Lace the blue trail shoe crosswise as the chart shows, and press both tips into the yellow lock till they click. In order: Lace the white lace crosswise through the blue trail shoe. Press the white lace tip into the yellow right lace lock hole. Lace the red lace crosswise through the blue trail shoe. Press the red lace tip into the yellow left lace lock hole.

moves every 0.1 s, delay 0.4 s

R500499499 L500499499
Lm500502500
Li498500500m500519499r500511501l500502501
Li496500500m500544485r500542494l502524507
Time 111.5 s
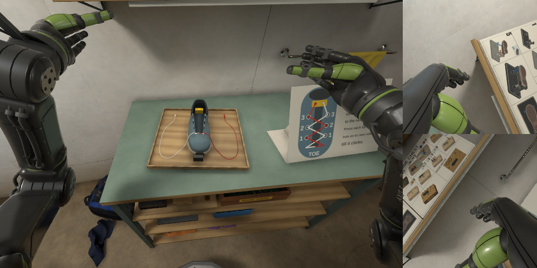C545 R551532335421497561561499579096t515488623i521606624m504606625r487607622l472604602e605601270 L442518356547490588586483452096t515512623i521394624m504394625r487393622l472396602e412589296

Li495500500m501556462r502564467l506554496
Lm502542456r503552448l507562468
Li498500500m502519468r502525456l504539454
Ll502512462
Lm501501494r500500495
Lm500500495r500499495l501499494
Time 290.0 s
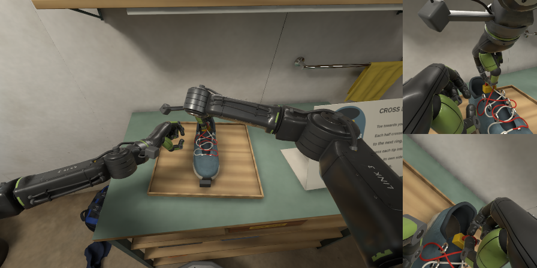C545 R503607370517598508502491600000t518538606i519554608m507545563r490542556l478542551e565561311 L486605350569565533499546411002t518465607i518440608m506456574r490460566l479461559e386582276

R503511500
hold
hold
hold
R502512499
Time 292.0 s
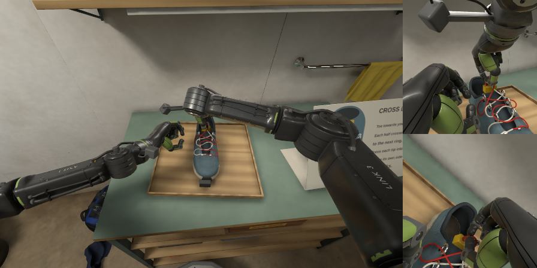C545 R503607371517598508502491600000t517537606i519554608m507545563r490542556l478542551e565562312 L486605350569565533499546411002t518465607i518440608m506456574r490460566l479461559e386582276

hold
hold
R502512497
R501512496
R500511495
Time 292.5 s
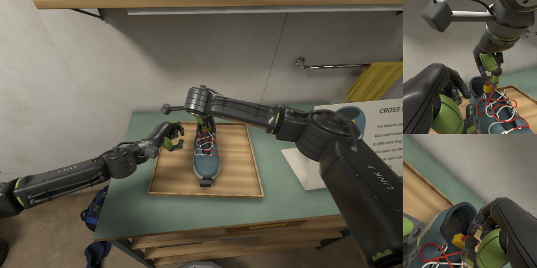C545 R503608371517598508502491600000t518537606i519554608m507545563r490542556l478542551e566562312 L486605350569565533499546411002t518465607i518440608m506456574r490460566l479461559e386582276

R500512495
hold
hold
hold
hold
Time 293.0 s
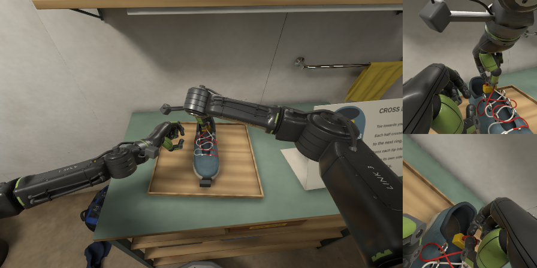C545 R503608371517598508502491600000t518537605i519554608m507545563r490542556l478542551e565562311 L486605350569565533499546411002t518465607i518440608m506456574r490460566l479461559e386582276

R501511496
R501511497
R502512498
hold
R502511498
hold
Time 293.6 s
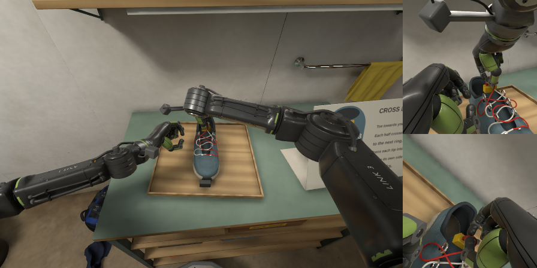C545 R503607371517598508502491600000t518537606i519554608m507545563r490542556l478542551e565562311 L486605350569565533499546411002t518465607i518440608m506456574r490460566l479461559e386582276

hold
R501500500500500500500
hold
hold
hold
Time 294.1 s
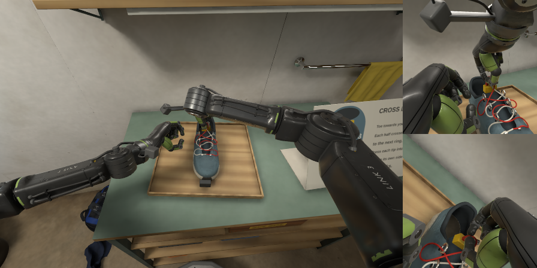C545 R503608371517598508502492600000t518537605i519554608m507545563r490542556l478542551e565562312 L486605350569565533499546411002t518465607i518440608m506456574r490460566l479461559e386582276

hold
R501499499
L501499499
hold
hold
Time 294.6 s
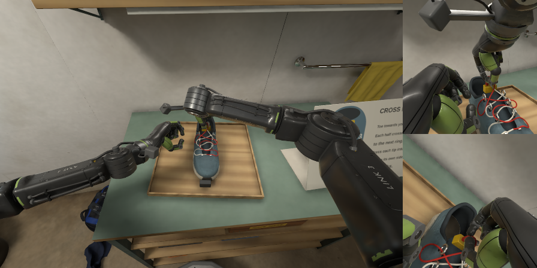C545 R503607371517598508502491600000t517537606i519554609m507545563r490542556l478542551e565562311 L486605350569565533499546411002t518465607i518440608m506456574r490460566l479461559e386582276

R501501499t503521486i505480484r500501500
R502507498499500500500t502514491i503487490m500500502r500500503l500499501
R503512497t501502498i501500496m500498507r500499504l501498505
Rt500495501i499507499m500499508r500499506
R502510498t500494502i499508500r500499504l500499504
Rt500493502m500500503
R501499498t500497501m500500502r500500502l500500502
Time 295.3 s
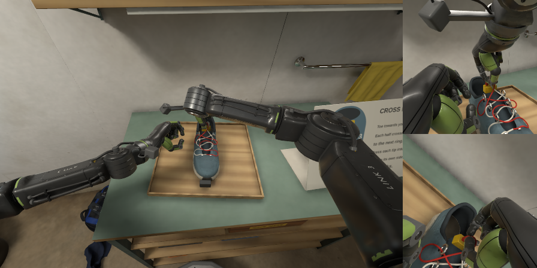C545 R503607371517598508502491600000t517537606i519554609m507545563r490542556l478542551e565562311 L486605350569565533499546411002t518465607i518440608m506456574r490460566l479461559e386582276

Ri500500501m500500502r500500502
Rt500501500i500499500m499500503r500500502
Ri500499500m499500503r500500502l500500501
R501497499m499500503
R501492499 L500496499497500499500
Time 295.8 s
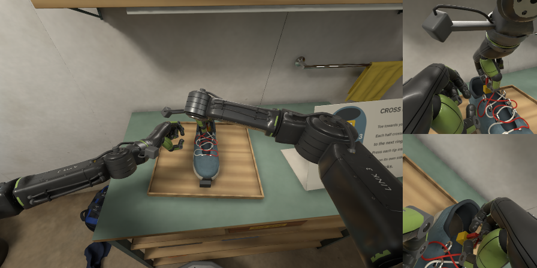C545 R503611370517598507502493600006t518532606i518562607m507543571r490541562l478540556e566563310 L486605350569565533499546411002t518465607i518440608m506456574r490460566l479461559e386582275

R502486497r500499501l501500501 L500492499493501499500
R504481493m500501500 L498488498489501499500
R508478488500500501500m501500499l501499501 L497485498487501498500
R513477481500499506500 L497484497486501498500
R517480478501498511500 L498485497486501498500
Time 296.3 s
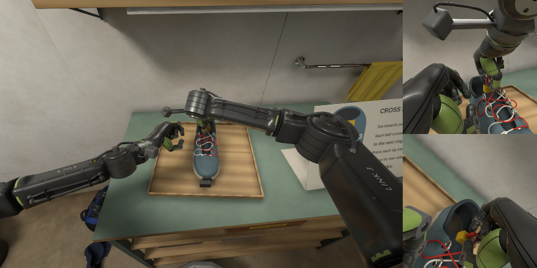C545 R503609370517598507502493600005t518532607i518562608m506543575r490541565l478540558e566563311 L486604350569565532499545410002t518465607i518440608m506456574r490460566l479461559e385581276

R518489481501498515500e540506488 L499488498489500499500
R516497486501498517500e539511485 L500492499493500499500
R514500488501498518500e539512482 L500496499
R514500488501498518500e538515479
R514500488502498518500e535516477
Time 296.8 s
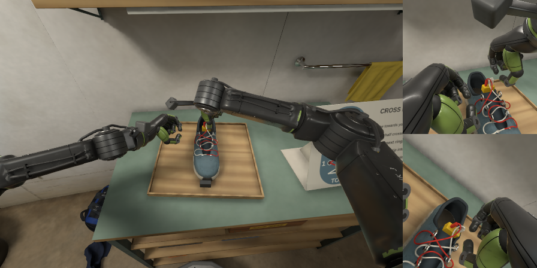C545 R508599363509599508501492600005t518533606i518562608m507543574r490540566l479539559e577560309 L485598348572568514498522403003t518465607i518440608m506456574r490460566l479461559e383567279

R514500489502498518500
R514500489502497518500
R515501488502497518500
R515501488502498518500
R514501489502498518500
